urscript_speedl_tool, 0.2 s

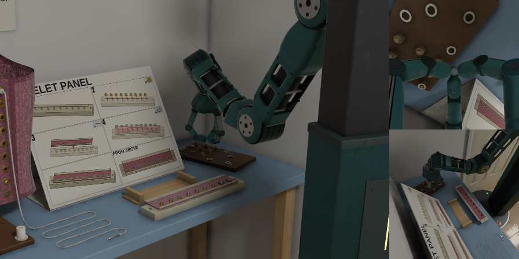R 53 575 1702, 0 100 1, -49 1 -87, 10, tips 0 -13 137, 12 7 137, -11 7 137. Base. Camera 1391, 1 30 95, 100 -3 0

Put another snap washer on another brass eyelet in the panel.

speedl(in_tool([0.120, 0.207, -0.001, 0.00, -0.01, -0.32]), a=5)
rq_move(255)
set_thumb([0.000, 0.000, 0.000])
set_index([0.000, 0.000, 0.000])
set_middle([0.000, 0.000, 0.000])
set_base([0.000, 0.000, 0.00])
